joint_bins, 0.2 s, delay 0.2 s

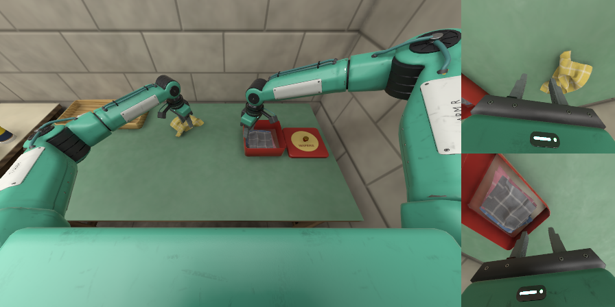R joints 103 22 -122 91 102 -59 7, 624 -82 144, 4 6 -100, -84 55 0, 44. L joints 69 36 -73 80 73 -83 3, 704 222 125, 11 -10 -99, 62 79 -1, 47. Torso joints 685. Base. Head 0 54. Camera 129 1 666, 58 0 -82, 0 -100 0

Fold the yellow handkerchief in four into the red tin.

130 123 126 134 127 130 154 101 126 129 129 120 124 130 144 110 127 128 128 128 128 128
